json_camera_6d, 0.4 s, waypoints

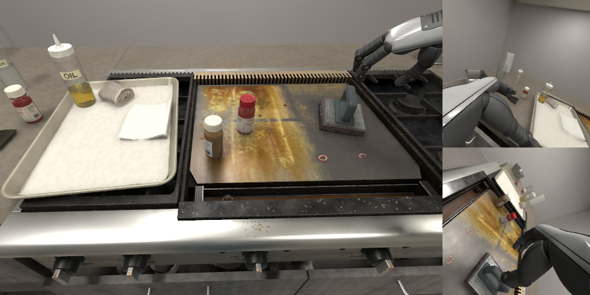R 308 -135 438, 6 40 91, -96 -22 16, 55, tips 15 12 124, 21 81 125, 4 82 125. L -453 26 179, 58 -7 81, 73 49 -48, 96, tips 15 12 123, 21 -106 124, 4 -106 125. Camera 378, 0 -71 -70
{"right": {"position": [0.308, -0.135, 0.438], "rotation": [-0.268, 0.888, -0.375, -0.962, -0.223, 0.160], "gripper": 0.055, "thumb": [0.015, 0.012, 0.124], "index": [0.021, 0.081, 0.125], "middle": [0.004, 0.082, 0.125]}, "left": {"position": [-0.453, 0.026, 0.179], "rotation": [0.365, -0.869, -0.334, 0.729, 0.490, -0.477], "gripper": 0.096, "thumb": [0.015, 0.012, 0.123], "index": [0.021, -0.106, 0.124], "middle": [0.004, -0.106, 0.125]}}

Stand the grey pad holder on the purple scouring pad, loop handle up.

{"done": true}
